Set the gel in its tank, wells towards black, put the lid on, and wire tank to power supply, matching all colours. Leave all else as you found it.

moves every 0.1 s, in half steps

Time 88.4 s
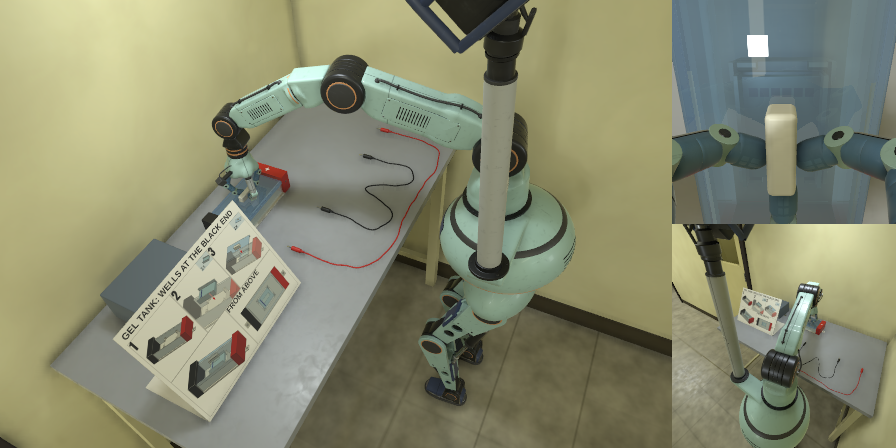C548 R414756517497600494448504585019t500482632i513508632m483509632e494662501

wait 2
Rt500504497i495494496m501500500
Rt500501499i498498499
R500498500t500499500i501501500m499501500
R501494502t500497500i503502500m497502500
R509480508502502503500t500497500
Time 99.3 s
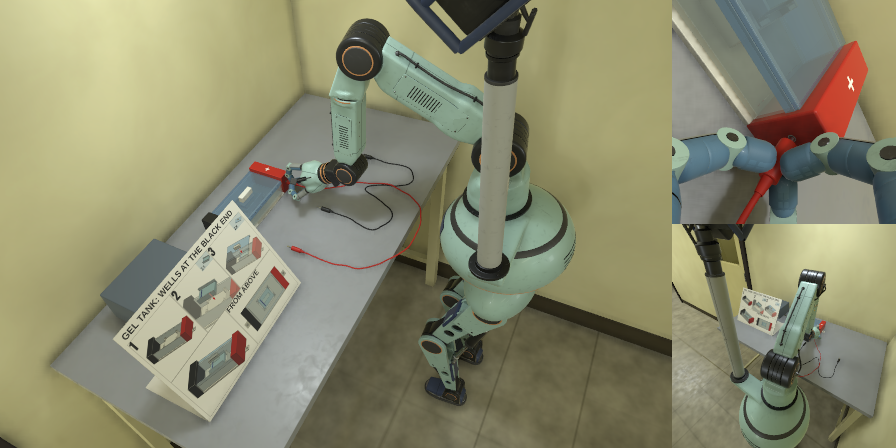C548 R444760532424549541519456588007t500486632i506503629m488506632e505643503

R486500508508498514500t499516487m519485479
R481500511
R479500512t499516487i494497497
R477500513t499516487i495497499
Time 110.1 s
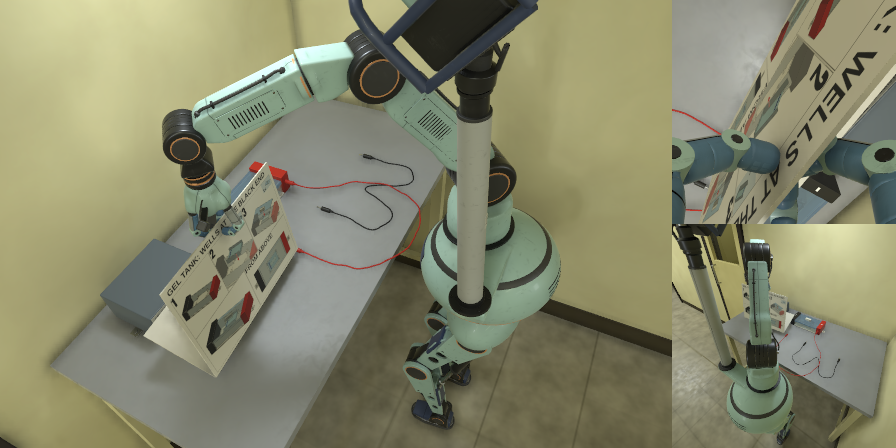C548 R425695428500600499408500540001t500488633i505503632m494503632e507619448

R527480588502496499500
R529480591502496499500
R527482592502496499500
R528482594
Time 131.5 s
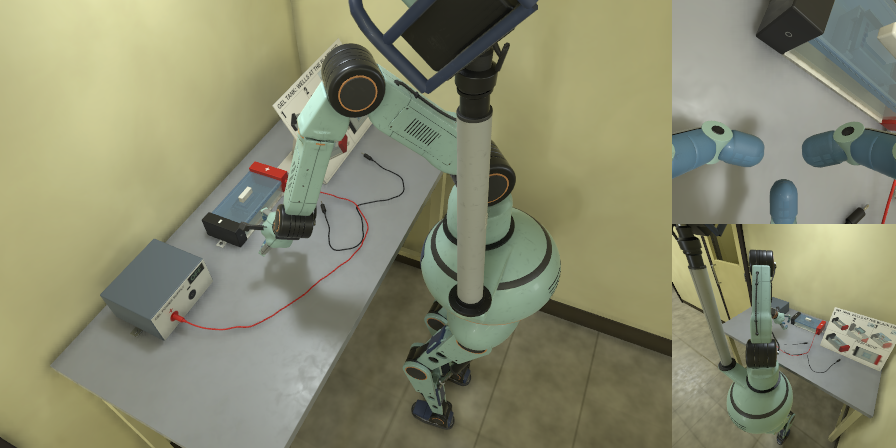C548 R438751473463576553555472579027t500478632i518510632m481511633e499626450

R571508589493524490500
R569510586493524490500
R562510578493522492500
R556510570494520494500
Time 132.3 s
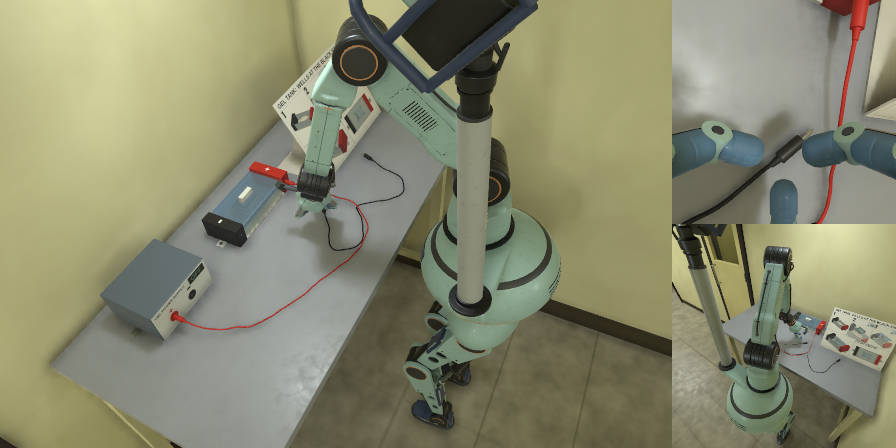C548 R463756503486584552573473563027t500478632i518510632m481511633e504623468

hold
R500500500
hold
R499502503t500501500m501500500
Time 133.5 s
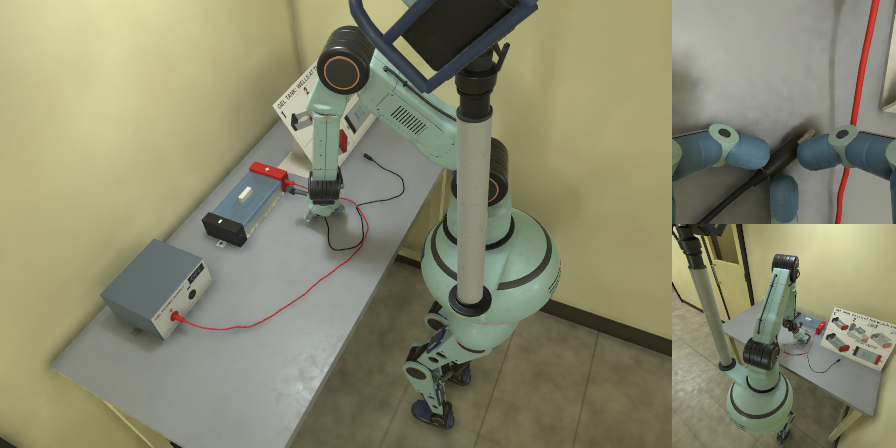C548 R467768510487584553573473562021t500481633i516509632m484509632e496631474

R500510500
hold
hold
Rt500504501i496497500m504497500
R500504500
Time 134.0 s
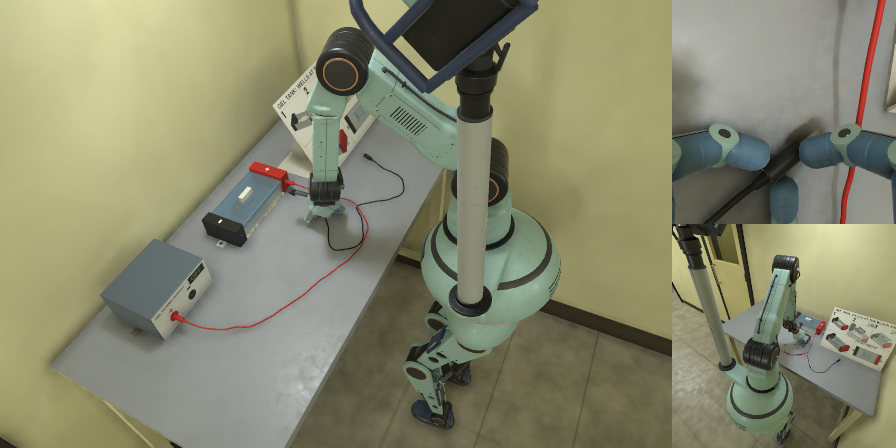C548 R467768510486584553573473562020t500482632i516509633m484509633e495632474

Rt500504501i495497500m504497500
R501504502t500504501i498499500m505497500
R501506502t500500499i498499498m502499498
Rt500501498i496498497m503498497
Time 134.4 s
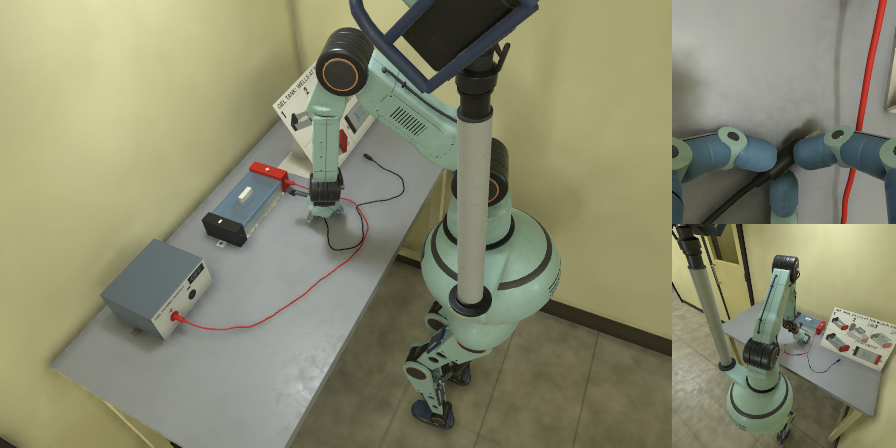C548 R467769510486584553573473562013t500486633i514508633m488507633e495632474

hold
hold
Ri498499500
hold
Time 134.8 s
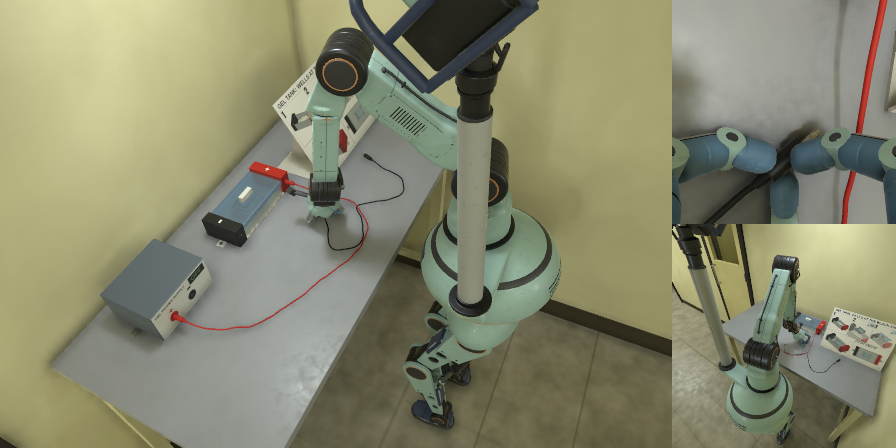C548 R467769510486584553574473562012t500486632i512507631m488507632e495632474

R500506500
hold
hold
hold
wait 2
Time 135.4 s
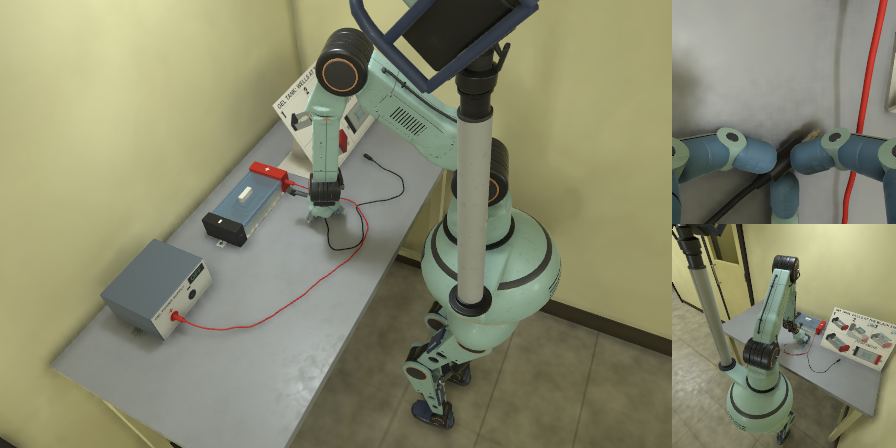C548 R467769510486584553574473562012t500486631i512507631m488508632e495632474

R495492491502496499500t500502499m503496497
R486478478504492500500i499499501
R473466462505488502500t500503498i498499500m504496497
R465464448504484503500t500504498i498499500m505495497
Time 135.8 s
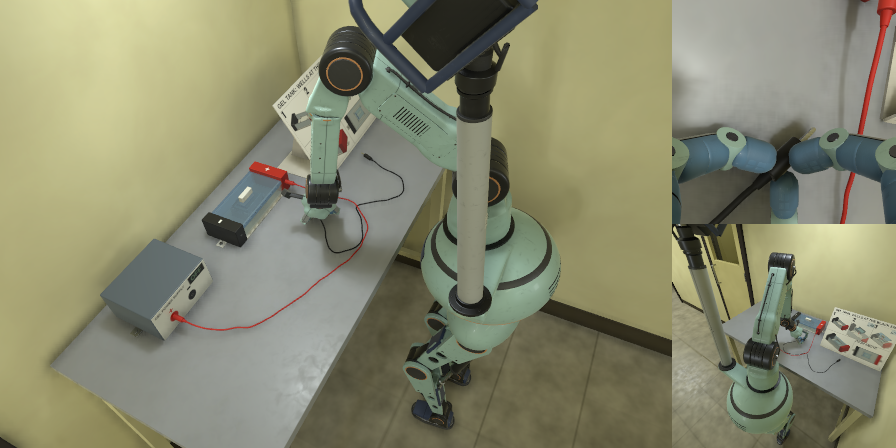C548 R463763503482582554569472566011t500486632i511506632m488507632e497629470

R453468434504482503500t500505497i497498499m506495496
R443474424504480503500m507494495
R437480416504476503500i497498499
R436484412504474503500
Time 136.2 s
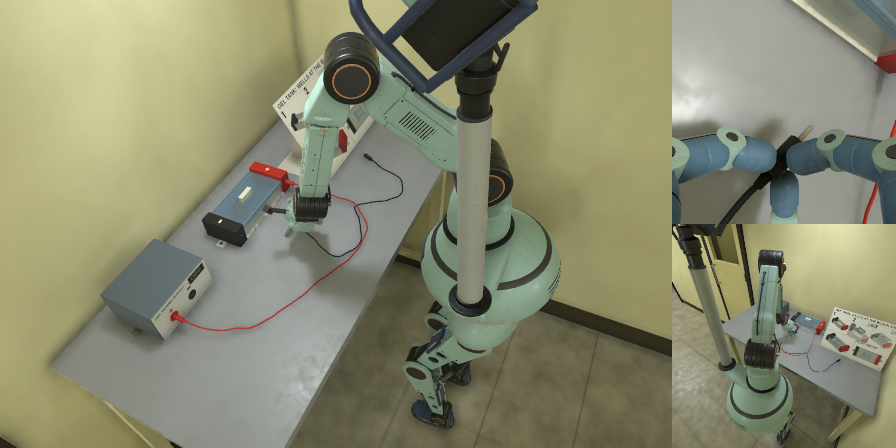C548 R450758486472580552558471576010t500486632i510505631m488507632e498627459

R435490410502476504500
R434492411502476504500
R435496413502476504500t500507495m507492493
R436498412502476504500t500506496m507493494
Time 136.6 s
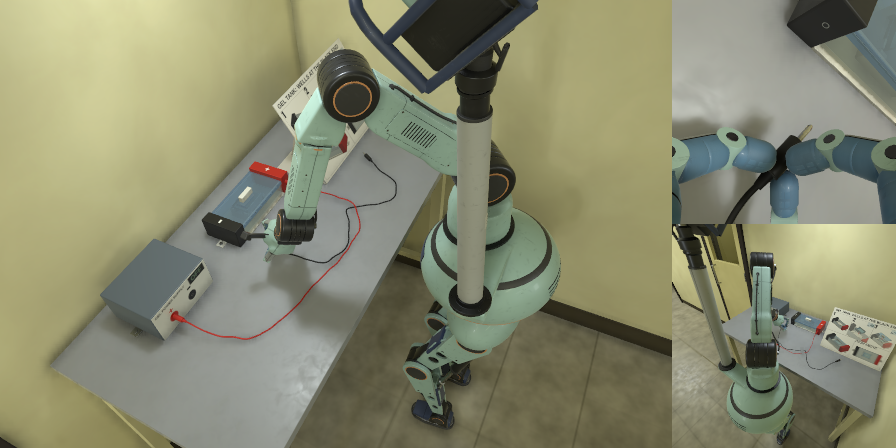C548 R435756466461578548544470585010t500486632i509505631m488507633e496629449

R434500411503476505500m506492494
R434502411503476505500t500507495m507492493
R434504411502476504500t500508494i497498498m508491492
R435504413502476504500m509491491
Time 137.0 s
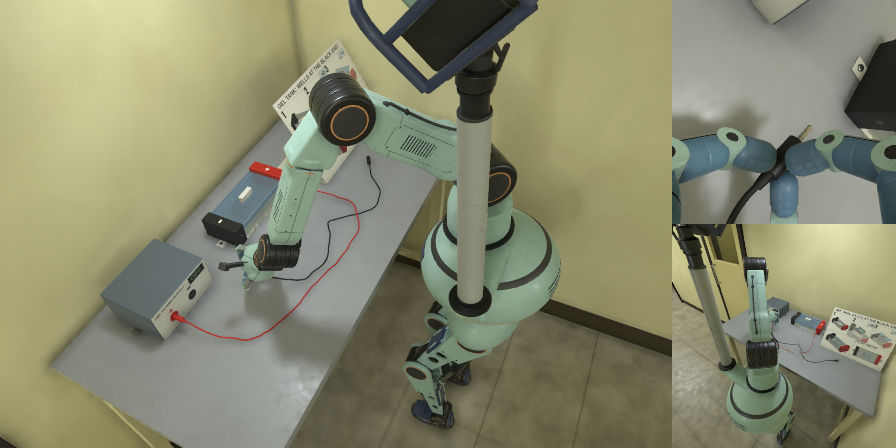C548 R420757446451576542529469590009t500486632i509505631m488507632e493635439

R435506417505476504500m509490491
R436508423505478504500i497498499
R441512437503480505500i498499500
R450512450503482505500
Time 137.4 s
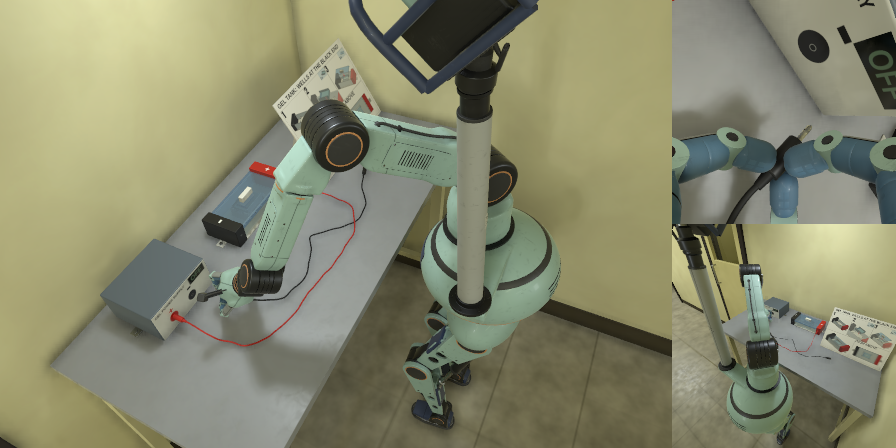C548 R407759430443573537516466593009t500486632i508504630m488507632e489643431

R459510463504484503500
R467510472504488503500t500507495i501501502m508490492
R482506487501494502500m507491493
Rm506492493
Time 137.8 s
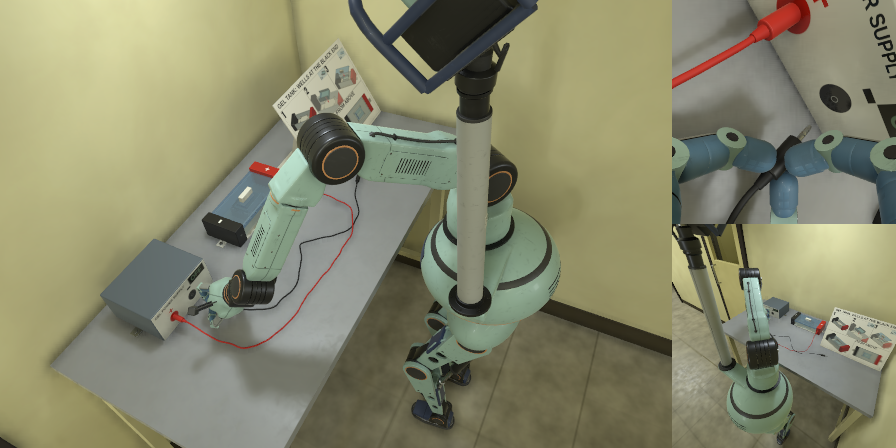C548 R401760425439572534510464593009t500486632i509505631m488507632e487648429

R500500500
Ri501500501
R498500501
R489500506
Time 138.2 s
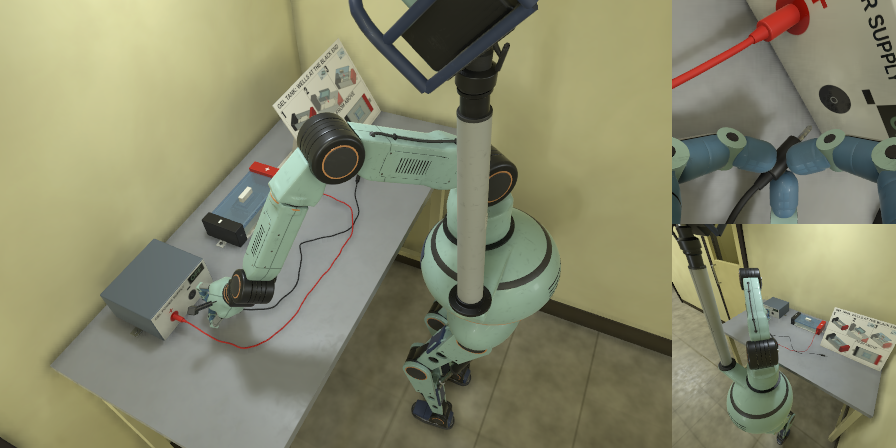C548 R400760425439572534510465593010t500486632i510505632m488507632e487648429

R479500511500498500500
R475500516
R476498515
R481498510
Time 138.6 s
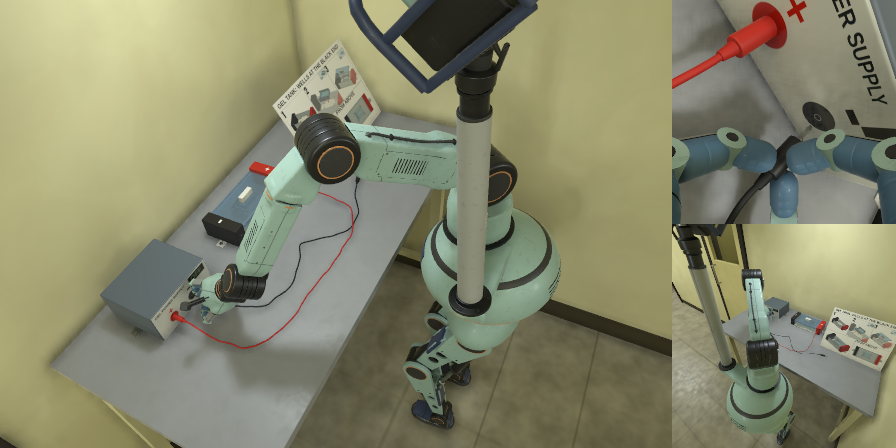C548 R395760428439572533509465593010t500486632i510505632m488507632e485649431

R485500506
R489500506
R489500506
hold
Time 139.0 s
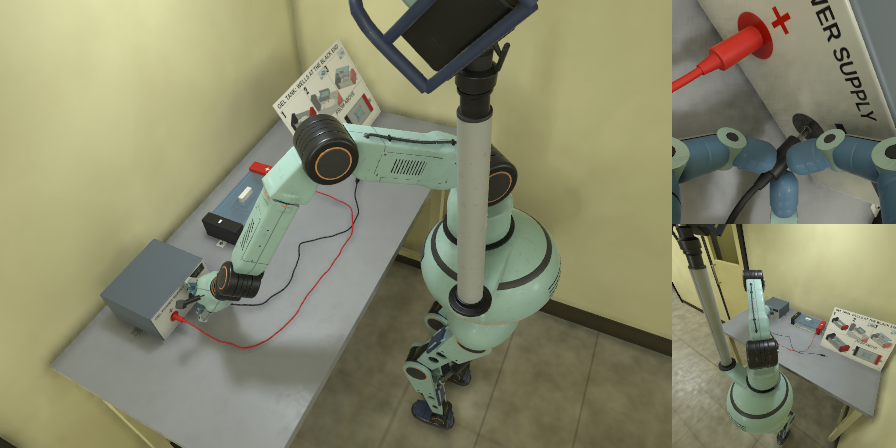C548 R393760429439572533509465593010t500486632i510505632m488507632e484651432

hold
hold
R499500503503500505500t500508494i499499500m508491493
R497502504507500512500t500511492i493496496m512488489
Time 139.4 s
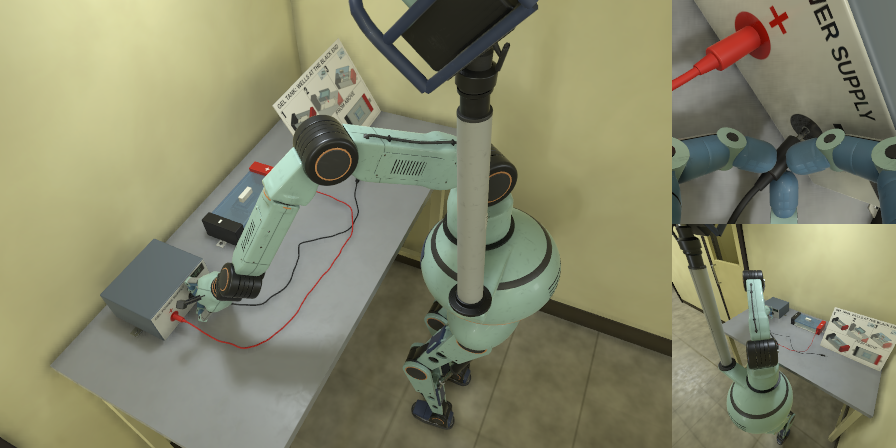C548 R393760430437570534510463593010t500486632i510505632m488507632e484651432

R495502503509500518500t500512491i492495495m513487487
R494500501510500522500
R495500503510502522500t500513489m515487485
R493502504512502523500t500515488i492495495m517486483
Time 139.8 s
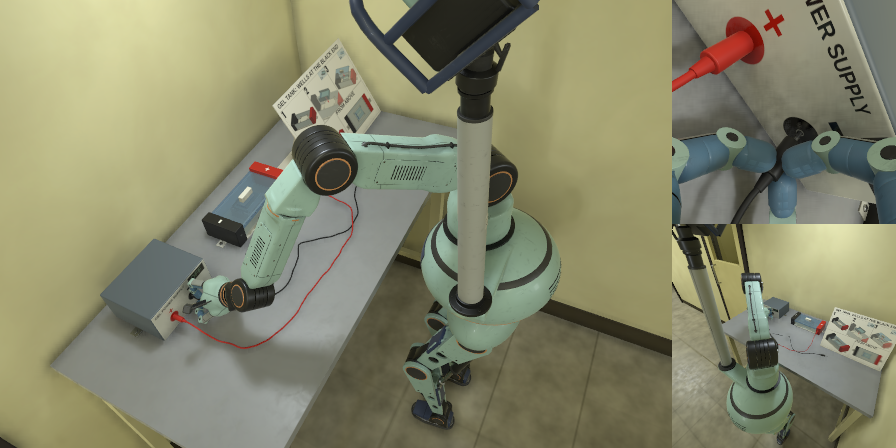C548 R392760430428556540517459589008t500486632i507503630m488506632e483654429

R491500505511500521500t499517487i491495494m519485481
R491500505508500519500t499517486m520485480
R488500507505500513500i491495494
R482500509m519485480
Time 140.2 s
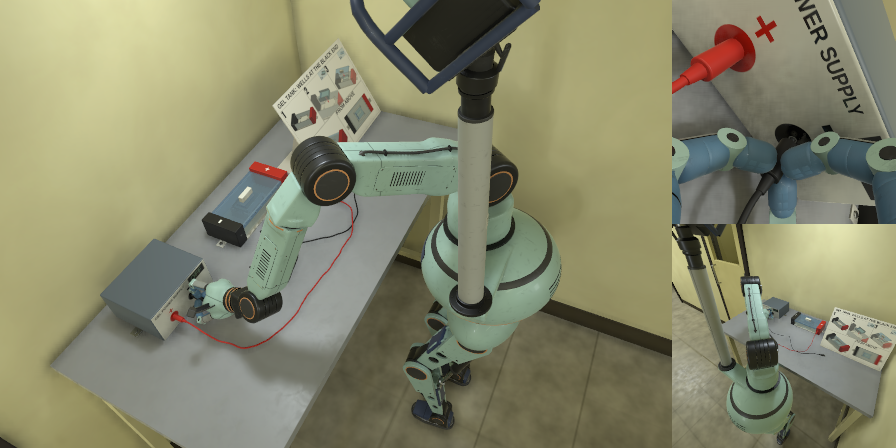C548 R391760431422546542521456587007t500486632i507503629m487506632e482659427

R480500513
R476500515i493495496
R477500512i494496498
R481500510t500515489i486493488m521490483
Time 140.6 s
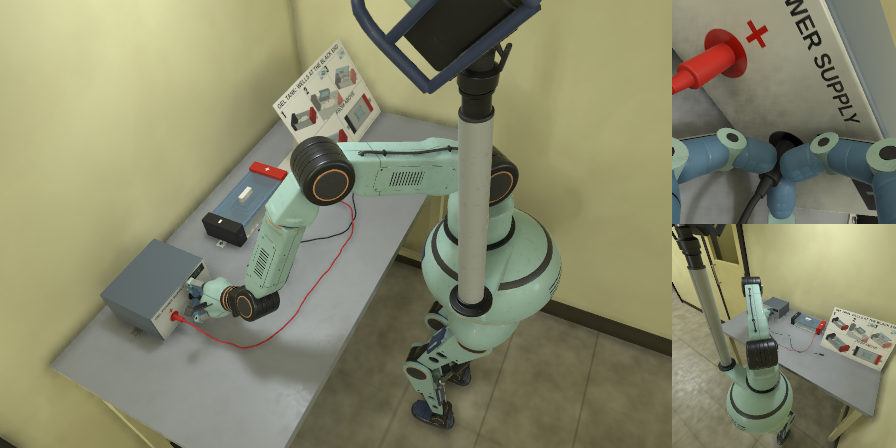C548 R389760432422546542521456587007t500486632i506503628m487506631e481660428

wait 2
Ri488493491
hold
Rt500512492i491495494m517492488
R490500507t500504497i497498498m506497496
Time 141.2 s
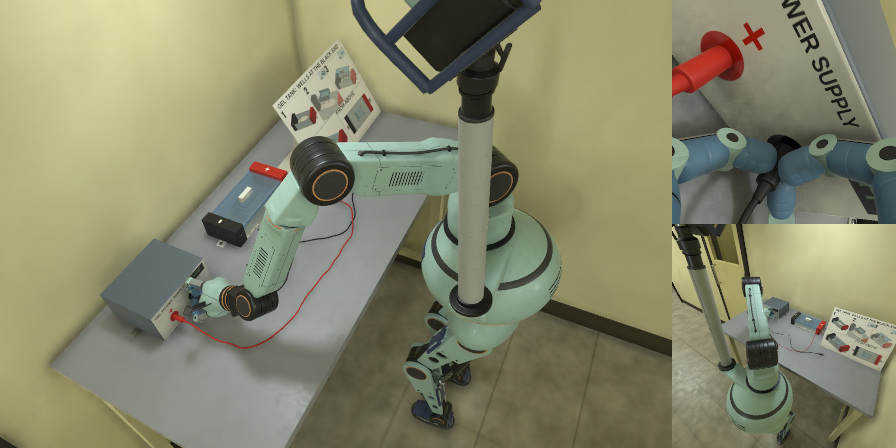C548 R388759432422546542521456587007t500486632i505503626m487506632e481660428

R494500506t500499500i501500500m499500500
R496500502t500497500i503502500m497501500
R502502499t500495500i505503501m496502500
R506502499t500494501i511507506m495504501
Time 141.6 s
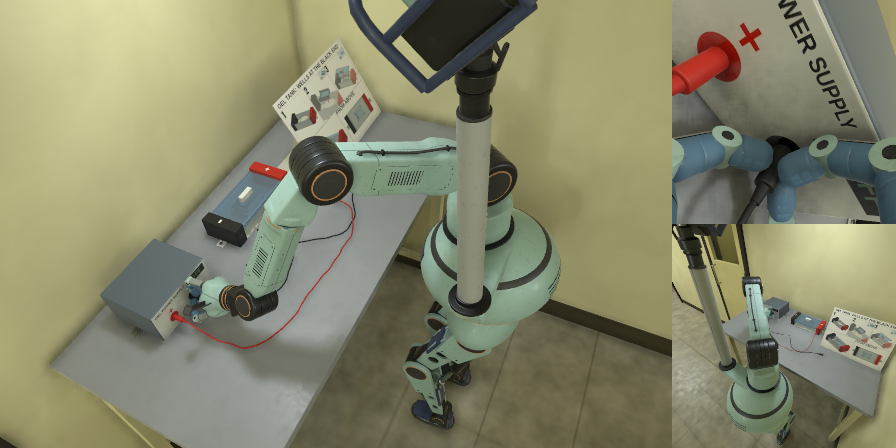C548 R388759432422546542522456587012t500483632i506503625m484507631e481660428

R507500496t500497501i513509508m497503501
Ri513509508m499502501
Ri512507506
R499500503i510506504
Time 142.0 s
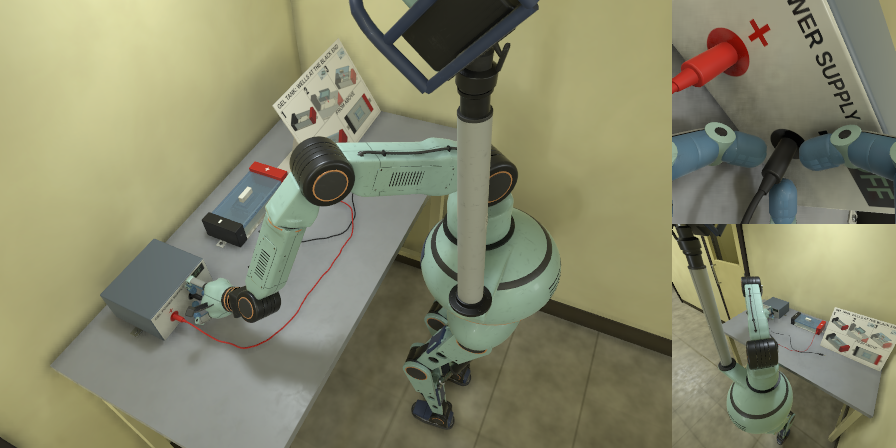C548 R390760431422545542522456587025t500479633i517510632m482510632e481660427

Ri509505504
Rt500499500i508505503m500501500
R502498499i507504503
R507498496
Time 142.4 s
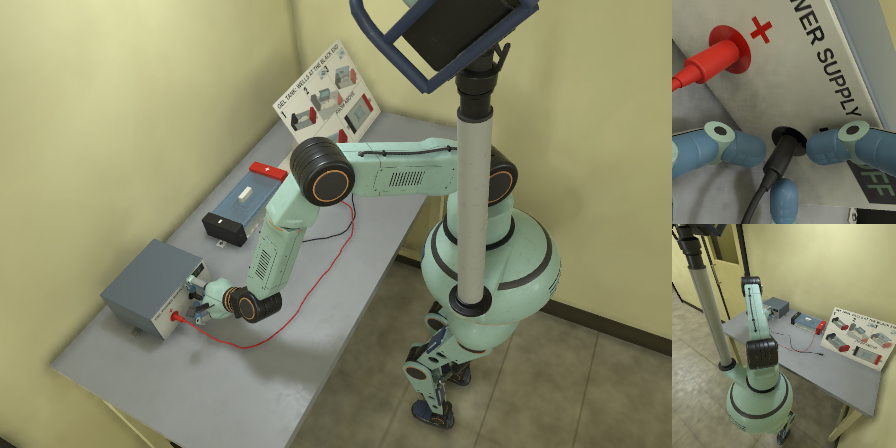C548 R390760431421545542522456587029t500479633i522513634m482511633e482659427

R511500494i504502502
R512500493i498499500
R512498493i494497498
R514494492i494496497
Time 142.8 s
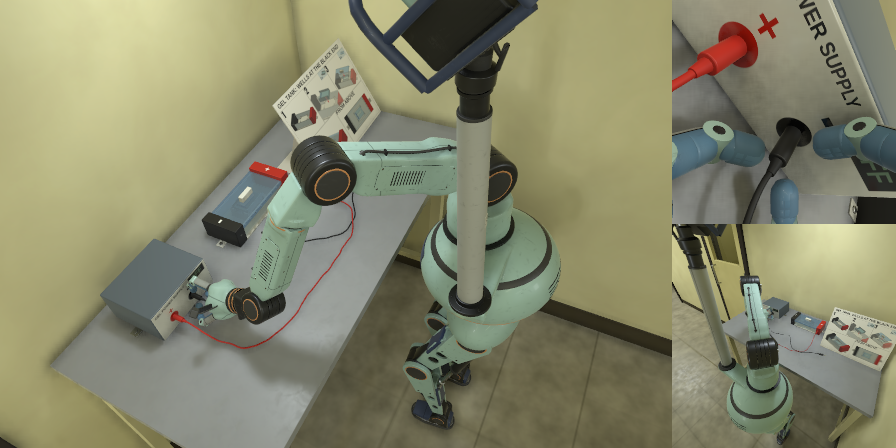C548 R393759430422546542522456587030t500478633i523514635m482511633e482658426

R520482491496502497500
R531470495494504497500
R547466507490510494500
R559468525489514492500i499500500
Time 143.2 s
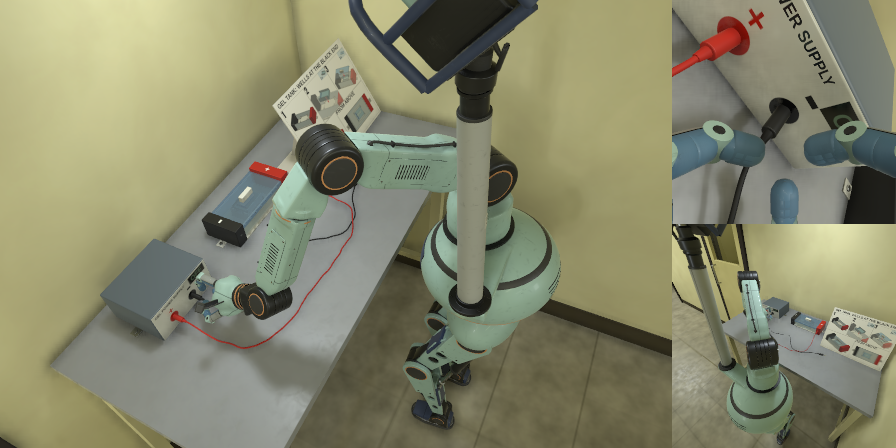C548 R400754429424550543524460588027t500478633i519511633m482511633e487650426

R569472552488520491500
R576478573487524489500
R576486586486528487500
R574492592488530486500
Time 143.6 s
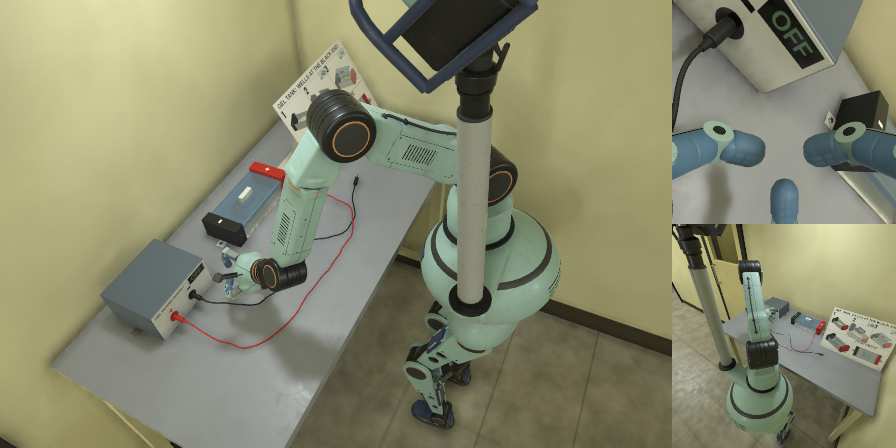C548 R416750444436559548535466587027t500479633i519511633m482511633e493637433

R571496594491530487500
R571498594492530489500
R569502595492530489500
R571502598490532490500
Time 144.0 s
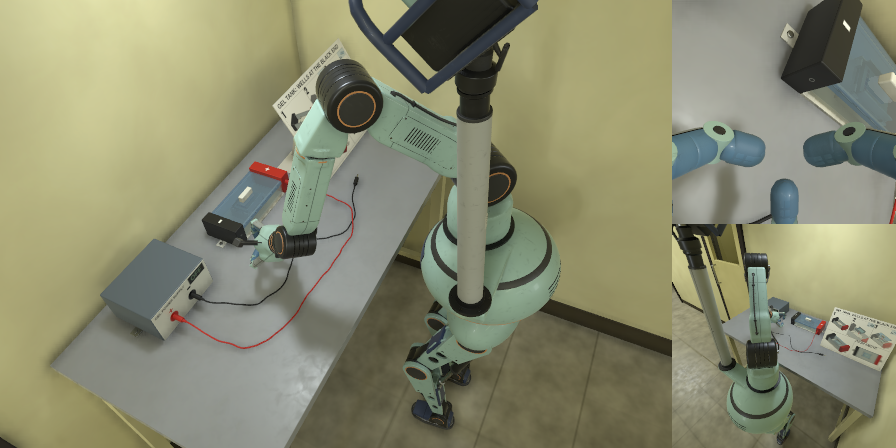C548 R432749464452568556550469581027t500479633i519511633m482511633e497629444

R570502596491532491500
R571502594493530490500
R571504594493530490500
R571506594493532490500
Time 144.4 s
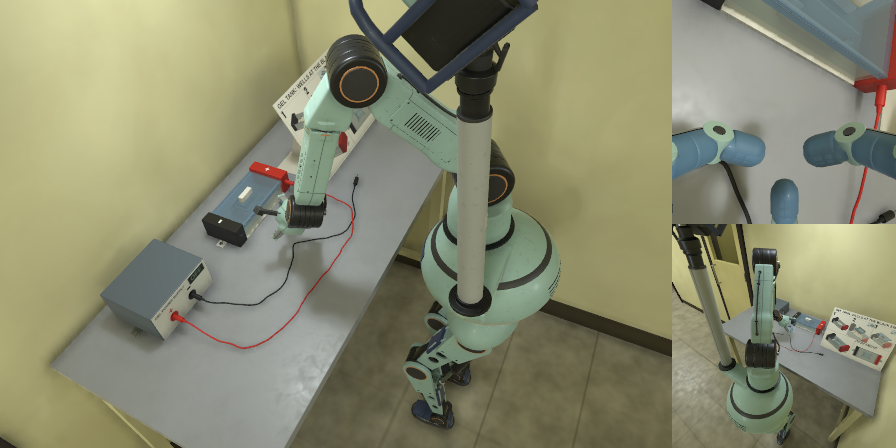C548 R448750485470575559565471570027t500479633i519511633m482511633e501624455

R574506594493534492500
R573508593492532493500
R574508592493532495500
R573508590493532495500
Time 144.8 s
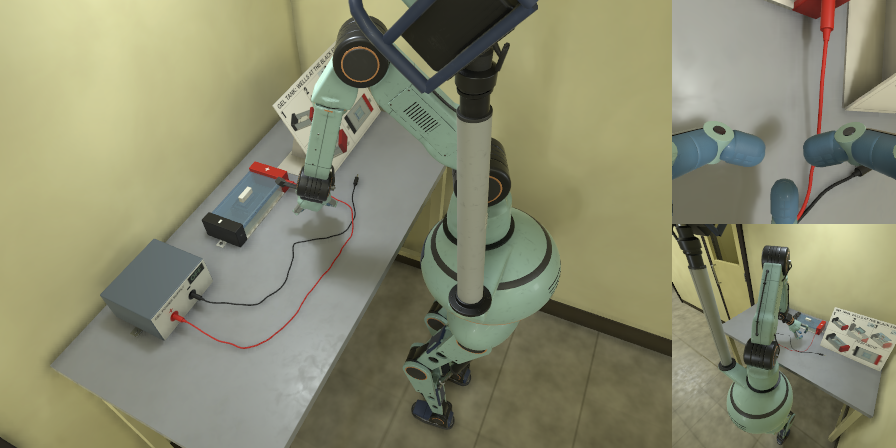C548 R465752506488579560579471554027t500478633i519511633m482511633e504622467

R572508586493532495500
R565508579494530497500
R559508571495528498500
R553510560495524498500
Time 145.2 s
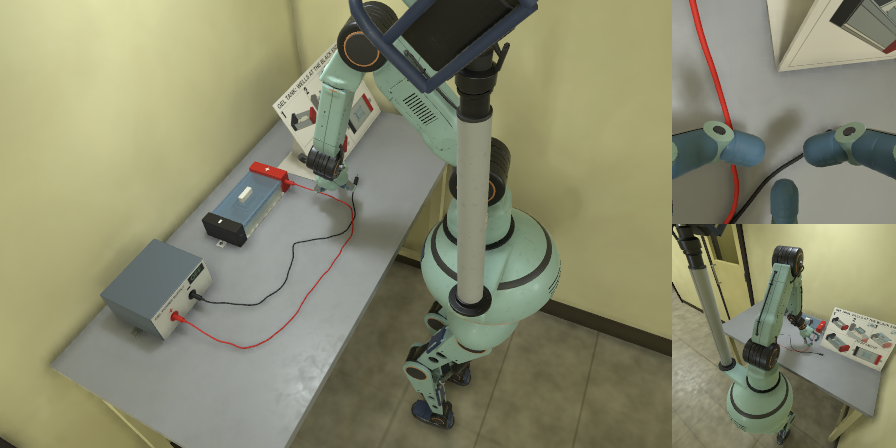C548 R480754524503583556589472536027t500479633i519511633m482511633e508622479

R541508546497520499500
R530506534497514499500
R514504517499508498500
R504500507
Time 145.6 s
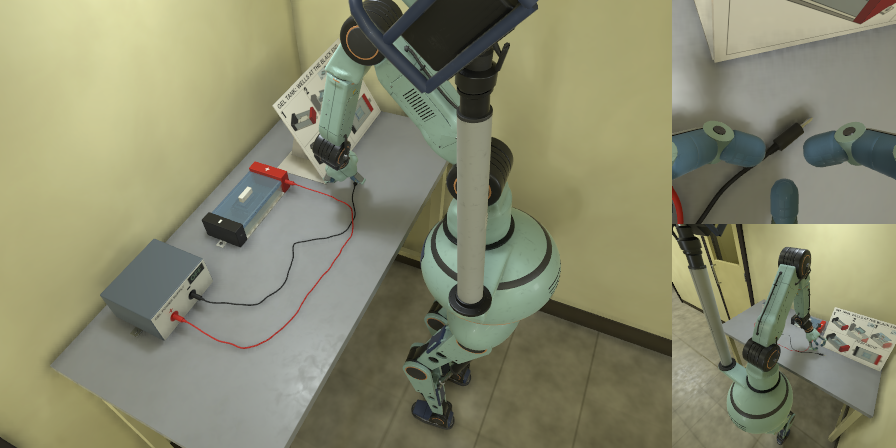C548 R487756531510584553592472527027t500478633i519511633m482511633e509623484

R500500500
hold
R503502501m500499500
R509510509501500502500t500504498i495497497m505497497
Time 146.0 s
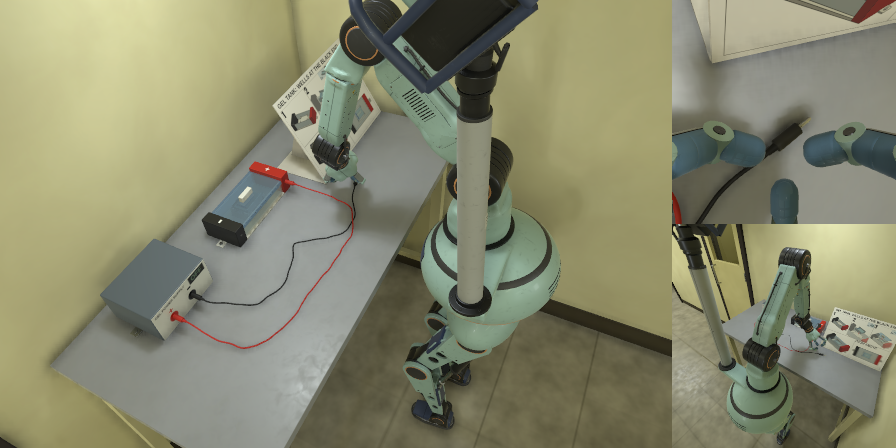C548 R487756532510584553592472527027t500479633i519511633m482511633e509623484

R517522518t500501500i499499500m501499500
R519532522501502502500t500505497i493496496m507496496
R518536520t500499501i500500501m500500501
R515536515t500499501i501501501m498501501
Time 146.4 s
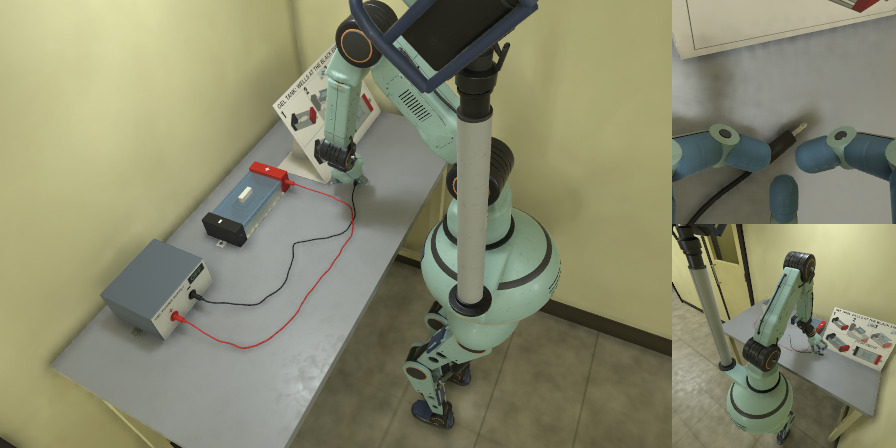C548 R491762536510584554593473525017t500482631i514508630m486508630e507627490

R509534509
R502526504i502501501m498501501
R500520500
hold
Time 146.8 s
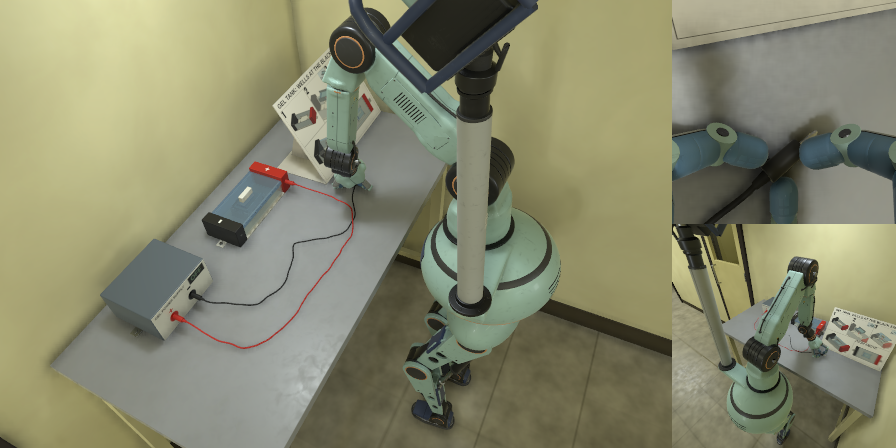C548 R492768537510584554593473525022t500481632i517510632m483510632e503632493

hold
Rt500499501
hold
R500504500t500504501i496498500m504498500
hold
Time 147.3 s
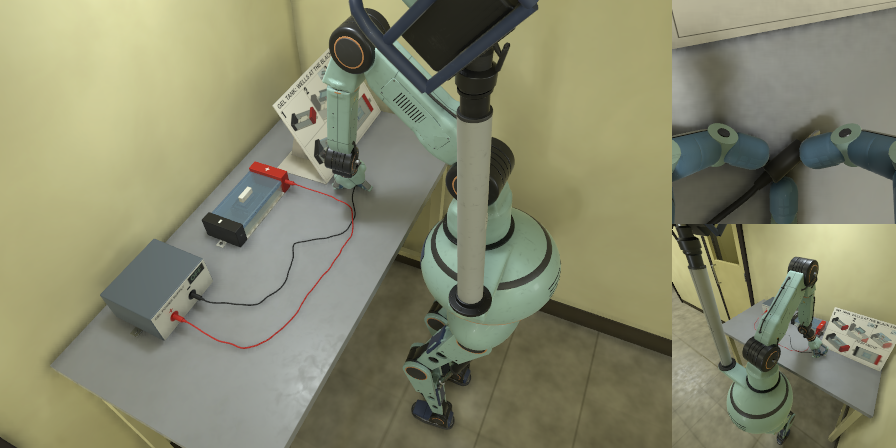C548 R492769537509584554593474526021t500482632i516510632m484509632e503632493

Rt500505500i496498500m504498500
R503506501t500504500i496497500m504498500
Rt500499500i496497500m499500500
Rt500500499i498499499m501499499
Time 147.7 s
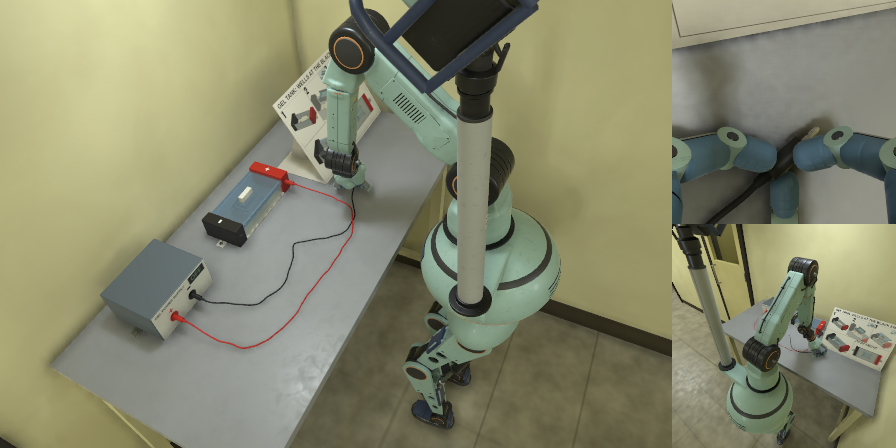C548 R492769537509584554593473526013t500486633i513507632m487508633e503632493

Rt500502499i496498498m503498498
Rt500502499i497499498
hold
R501506502
hold
